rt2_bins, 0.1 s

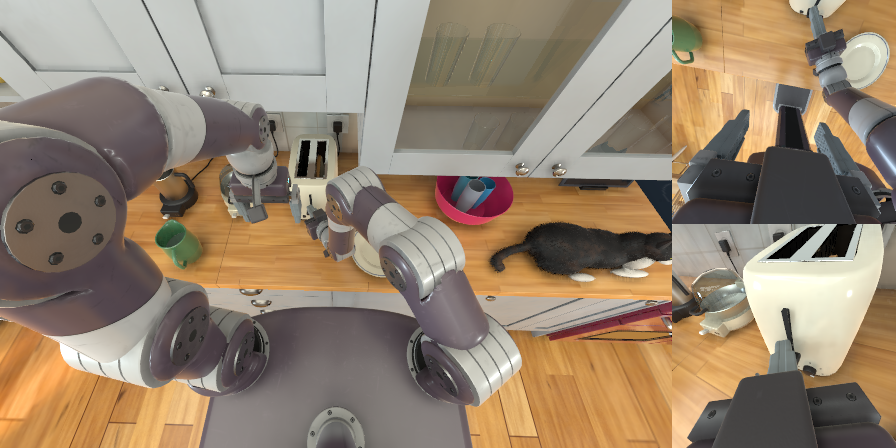R 516 99 1027, 80 45 -40, 50 -87 1, 0. L 320 144 1300, 0 0 -100, 0 -100 0, 94. Camera 10 3 1778, 52 1 -85, 3 -100 0

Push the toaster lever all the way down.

0 125 128 138 128 128 128 214 128 128 128 128 128 128 0
